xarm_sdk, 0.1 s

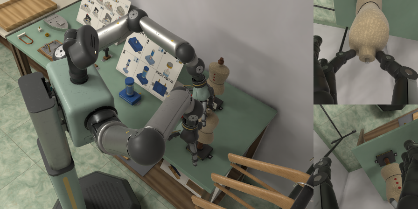R 345 -340 303, -1 1 -100, 0 100 1, 126, tips 0 -75 145, 23 74 147, 0 74 147, -23 74 147. L 538 -219 302, 20 -35 -91, 87 49 0, 35, tips 0 27 145, 23 -81 143, 0 -25 147, -23 -81 143. Base. Camera -139 -916 1381, 34 57 -74, 88 -47 4
right.set_servo_cartesian([345.2, -340.2, 303.0, 179.6, -0.3, 180.0])
right.set_gripper_position(850)
right.move_thumb(0.0, -75.3, 145.1)
right.move_index(23.0, 73.7, 146.7)
right.move_middle(0.0, 73.7, 146.7)
right.move_ring(-23.0, 73.6, 146.7)
left.set_servo_cartesian([538.0, -219.1, 301.7, -180.0, 23.8, 119.1])
left.set_gripper_position(234)
left.move_thumb(0.0, 27.2, 145.2)
left.move_index(23.0, -81.1, 143.3)
left.move_middle(0.0, -25.2, 146.8)
left.move_ring(-23.0, -81.3, 143.2)
base.move(0.0, 0.0, 0.0)

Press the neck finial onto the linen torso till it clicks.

right.set_servo_cartesian([345.0, -340.2, 303.1, 179.6, -0.3, 180.0])
right.move_index(23.0, 73.6, 146.8)
left.set_servo_cartesian([537.6, -218.8, 302.8, -180.0, 23.9, 119.1])
left.set_gripper_position(258)
left.move_thumb(0.0, 29.3, 145.1)
left.move_index(23.0, -94.8, 135.2)
left.move_middle(0.0, -26.9, 146.8)
left.move_ring(-23.0, -94.9, 135.1)
base.move(-0.2, 0.0, 0.0)
